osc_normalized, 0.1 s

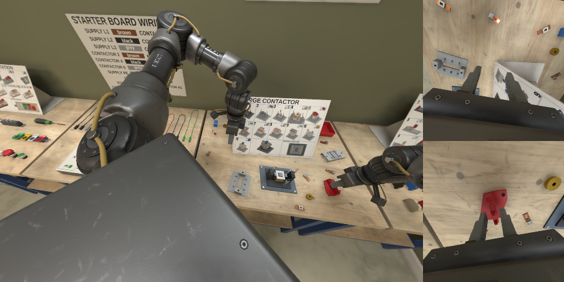R 678 -106 48, 8 13 -99, -86 51 0, 27. L 438 330 151, 0 0 -100, 81 59 0, 50. Base. Head 51 51. Camera 98 59 653, 39 48 -78, 78 -63 0

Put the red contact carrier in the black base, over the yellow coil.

[0.001, 0.001, -0.032, 0.000, 0.000, 0.000, 0.51, 0.000, 0.000, 0.000, 0.000, 0.000, 0.000, 0.07, 0.000, 0.000, 0.000, 0.000, 0.000]
